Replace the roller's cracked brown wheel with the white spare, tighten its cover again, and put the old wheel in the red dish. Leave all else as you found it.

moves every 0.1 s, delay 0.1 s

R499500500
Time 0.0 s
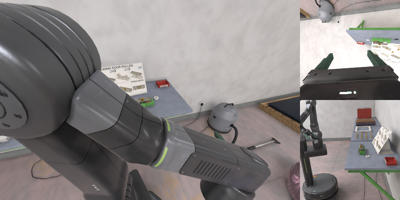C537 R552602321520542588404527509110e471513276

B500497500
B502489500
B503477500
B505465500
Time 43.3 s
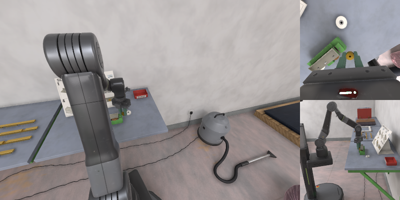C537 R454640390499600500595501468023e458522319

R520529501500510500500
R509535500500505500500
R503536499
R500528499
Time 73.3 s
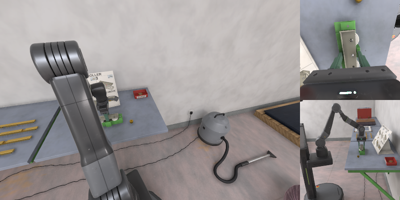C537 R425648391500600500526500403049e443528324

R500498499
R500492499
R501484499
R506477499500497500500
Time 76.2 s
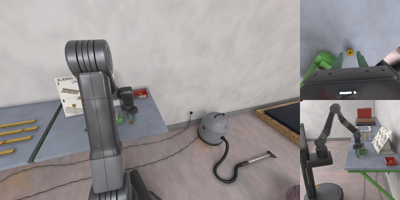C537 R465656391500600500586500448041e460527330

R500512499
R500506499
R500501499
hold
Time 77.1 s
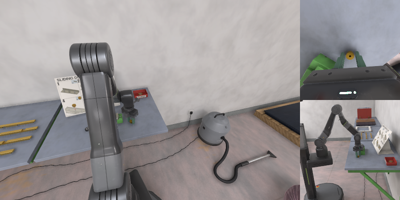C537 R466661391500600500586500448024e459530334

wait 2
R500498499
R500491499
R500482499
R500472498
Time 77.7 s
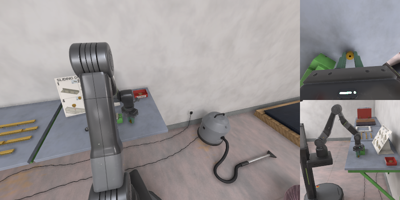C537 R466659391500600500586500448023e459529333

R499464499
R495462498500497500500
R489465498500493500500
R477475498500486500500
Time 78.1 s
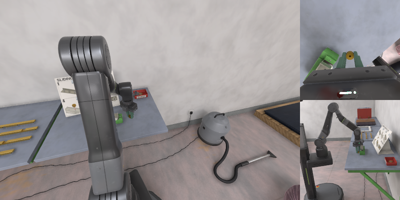C537 R465645391500600500586500450023e460524323

R467487497500480500500
R462495496500477500500
R461499497500476500500
R461500497500476500500
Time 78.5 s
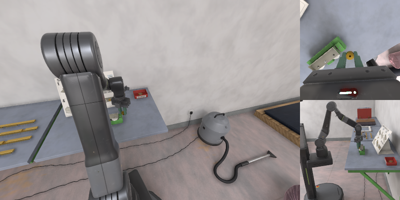C537 R454639390501600500596499470023e456522318

R461501497499476501500
R461502496499477501500
R463503496500479501500
R471502497500486500500
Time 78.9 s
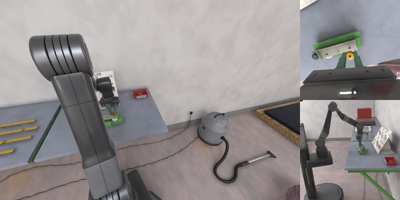C537 R435639389501600499599499511023e449523318

R480502498500492500500
R490502499
R497501499
R500499499
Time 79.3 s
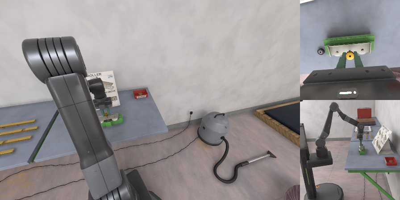C537 R426640389501600499597499526023e445525319

hold
R500499499
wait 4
R501499499
R502499499
hold
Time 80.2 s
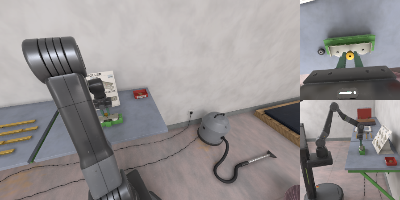C537 R425641389501600499597499526023e445525319

hold
hold
R500503498
R501507497
R501507498
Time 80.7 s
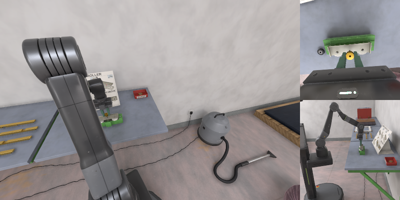C537 R425641389501600500597499526023e445525319

R501505499
R501505499
R501505499
hold
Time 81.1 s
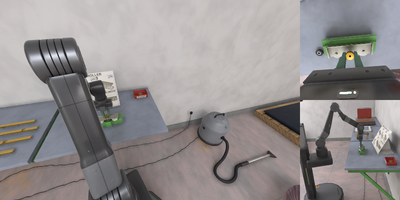C537 R426644388501600500597500526023e444525321

hold
R501501499500514500500
R501501499500529500500
R501501499500541500500
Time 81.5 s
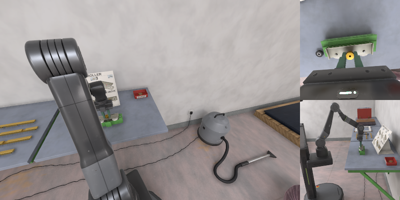C537 R426645388500600500597500523023e444526321

R501501499500550500500
R501501499500554499500
R501501499500554499500
R501501498501554499500
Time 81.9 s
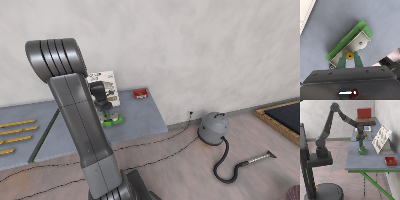C537 R425645388500600499587500450023e444526321

R501501498500554499500
R501501498500554500500
R502501498500555499500
R502501498500555499500
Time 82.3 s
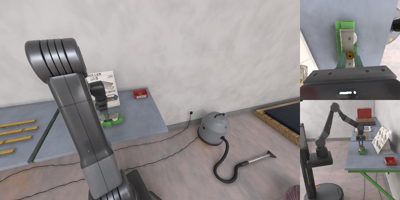C537 R425645388500600500534500406023e444526321

R502501498500554500500
R502500498500554500500
R501500498499555499500
R501500498499555499500
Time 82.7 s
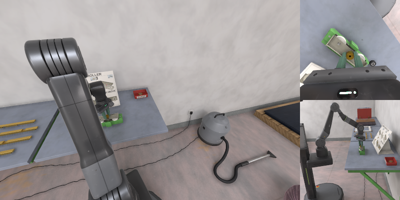C537 R425645388500600500454500411023e445525321

R501500498500554499500
R501500498500554499500
R501500498500554499500
R501500497500554499500
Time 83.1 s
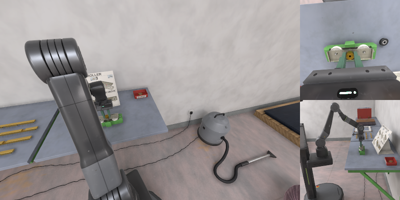C537 R425645388500600500404500472023e444526321

R501500497500555499500
R501500497500555499500
R501500498500554499500
R501500498500554500500
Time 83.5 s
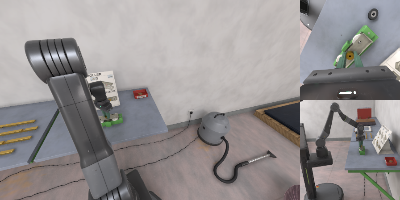C537 R425645388500600500414500551023e444525321

R501500498500554500500
R500500498500554499500
R500500498500555500500
R500500498500555500500
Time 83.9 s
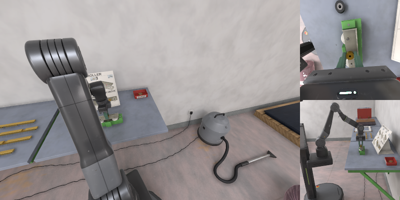C537 R426645388500600500487500599023e444526321

R500500498500553500500
R500500498500545500500
R500500498500536500500
R500500498500521500500
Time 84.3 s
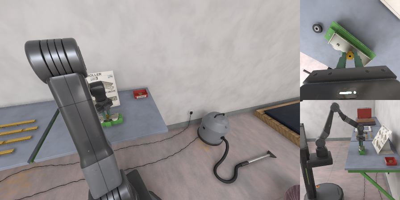C537 R426645388500600500554500584023e444526321

hold
hold
R501500498500500500511
hold
hold
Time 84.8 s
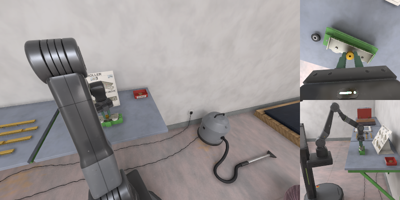C537 R426645388500600500573500568023e444525321

hold
hold
hold
R500499500500498500500
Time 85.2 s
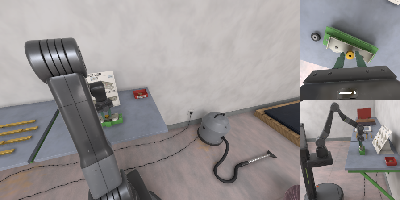C537 R426645388500600500573500568034e444525321

R500499500500486500500
R500499499500471500500
R500499499500458500500
R500500499500450500500
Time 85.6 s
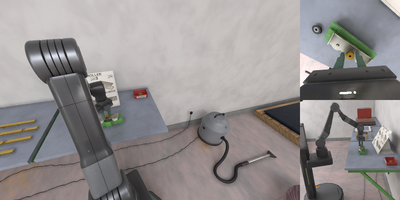C537 R426645388500600500549500587034e444526321

R500500499500446500500
R501499499500445500500
R501499499500445500500
R501499499499446500500
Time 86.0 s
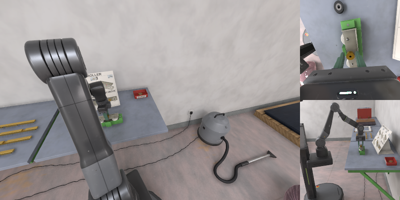C537 R426645388500600500471500596034e444526321

R500499499499446500500
R500499499500445500500
R500500499500445500500
R500500499500445500500
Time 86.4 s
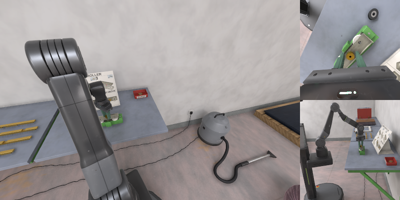C537 R426645388501600500410501543034e444526321

R501499499500445500500
R501499499500446500500
R501499499500446500500
R500499499499445500500
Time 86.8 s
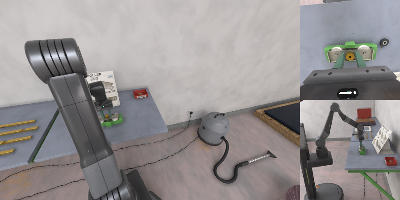C537 R426645388501600500407501463034e444526321

R500499499499445500500
R500500499500446500500
R501500499500446500500
R501499499500445500500
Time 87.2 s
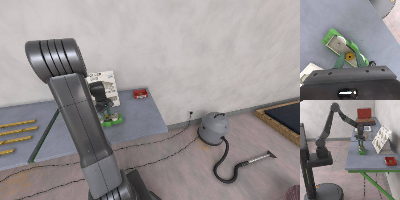C537 R426645388501600500465500406034e444526321

R500499499500445500500
R500499499500445500500
R500499499500445500500
R501499499500445501500
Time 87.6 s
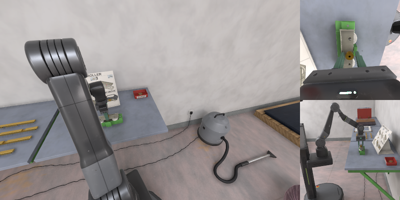C537 R426645388501600500546499411034e444526321

R501499499500446501500
R501500499500447500500
R500500499500454500500
R500499499500464500500
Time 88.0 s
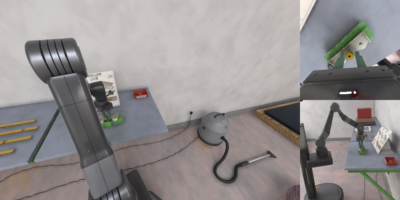C537 R426645388500600500596500471034e444526321

R500499499500480500500
hold
R500499499500499500500
hold
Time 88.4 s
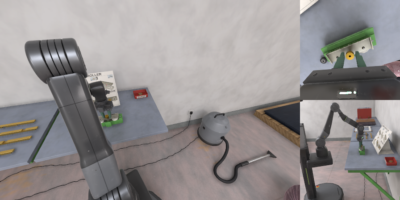C537 R426645388501600500600499497034e444526321

hold
R501500499500501500466
hold
hold
hold
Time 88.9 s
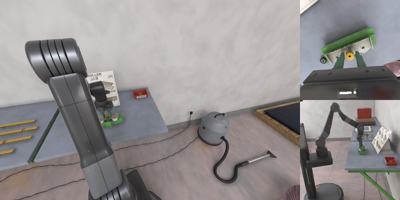C537 R426645388501600500600499496034e444526321

hold
R501499499
R501499499500502500500
R501499499500514500500
R501499499500528500500
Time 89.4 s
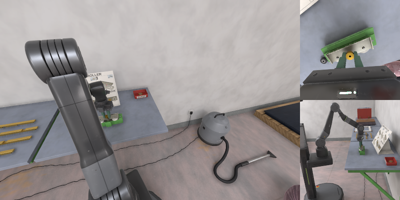C537 R426645388500600500600499496023e444526321

R501499499500542500500
R501499499501551500500
R501499499501554500500
R501499499500555500500
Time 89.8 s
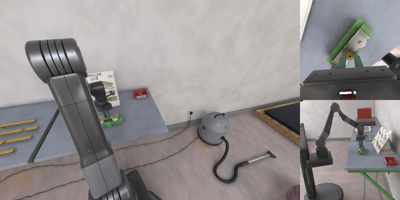C537 R425645388500600500581500441023e444526321

R502499499500556499500
R502499499500556499500
R502499499500555499500
R502499498500555499500
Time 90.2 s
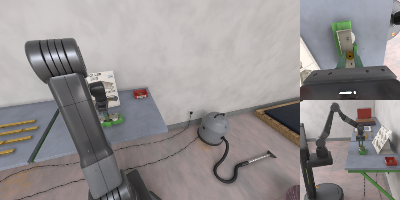C537 R425645388500600500511500401023e444526321

R502499498500555499500
R502499498500555499500
R502499498499556499500
R502499498499556499500
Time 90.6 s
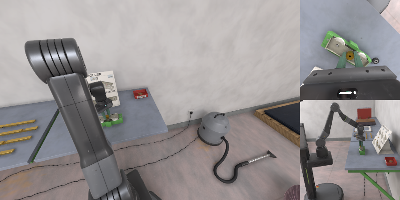C537 R425645388500600501435500424023e444526321

R502499497500555499500
R501499497500555499500
R501499497499555499500
R501499497499556499500
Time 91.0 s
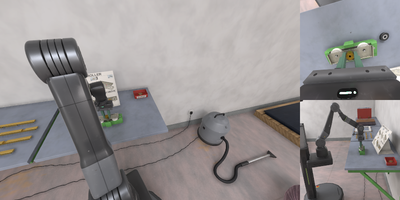C537 R425645388500600501400500498023e444526321

R501498497500556499500
R501498497500555499500
R501499497499555499500
R500499498499555499500
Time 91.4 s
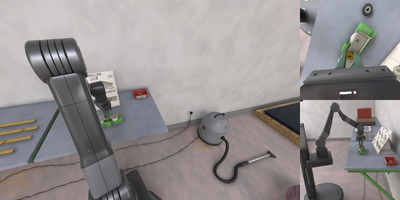C537 R426645388500600500431500572023e444526321

R500499498500555499500
R500498498500556500500
R500498498500555500500
R500498498500554499500
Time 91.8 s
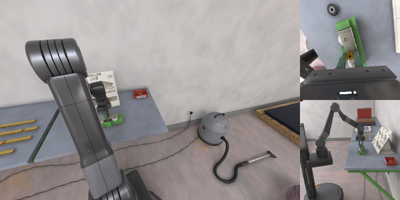C537 R426645388500600500507500600023e444526321

R500498498500546499500
R500498498500536500500
R500498499500520500500
hold
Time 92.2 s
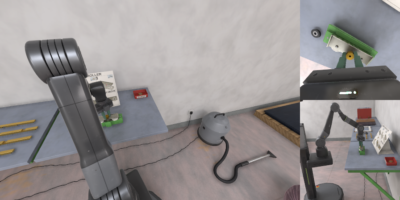C537 R426645388500600500565500576023e444526321

R501498499500501500500
hold
R500498499500500499511
hold
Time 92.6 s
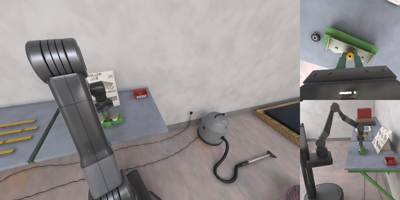C537 R426645388500600500573500568023e444526321

hold
hold
R501499499500498500500
R501500499500486500500
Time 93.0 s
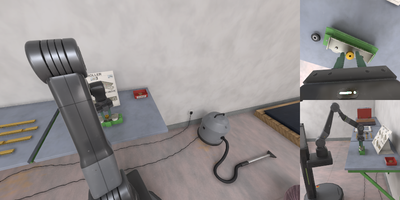C537 R425645388501600500573500568034e444526321

R501500499500471500500
R500499499500458500500
R500499499500450500500
R500499499500446500500
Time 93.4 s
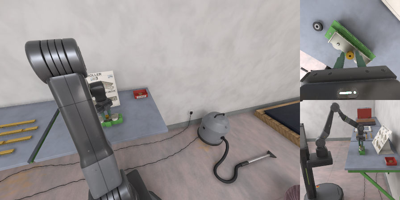C537 R426645388501600500541500591034e444526321

R501500499499445500500
R501499499499446500500
R500499499500446501500
R500499499500445501500
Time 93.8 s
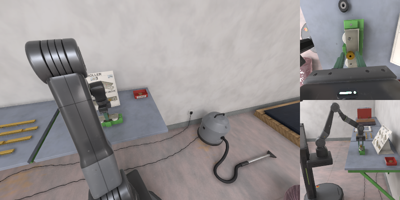C537 R426645388501600500461501592034e444526321

R501500499500445500500
R501500499500445500500
R500499499500445500500
R500499499500446500500
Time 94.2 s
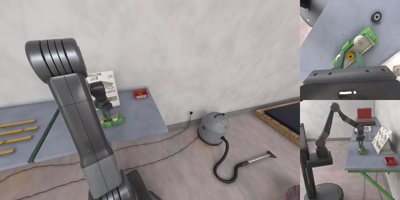C537 R426645388500600500406500533034e444526321

R500499499500446500500
R500499499499445500500
R501499499500445500500
R501500499500445500500
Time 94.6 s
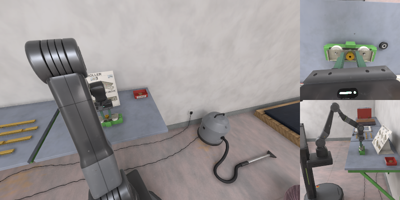C537 R425645388500600500412500453034e444526321

R501499498500445500500
R500499499500446500500
R500499499500446500500
R500499499500445500500
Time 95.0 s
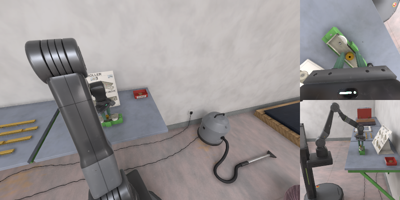C537 R426645388500600500475500403034e444526321

R500499499500445500500
R500499499500445500500
R501500499500445500500
R501500499500446500500
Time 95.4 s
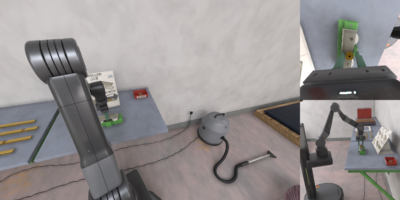C537 R425645388501600500555499416034e444526321

R501499499500447500500
R500499499500454500500
R500499499500464500500
R500499499500480500500
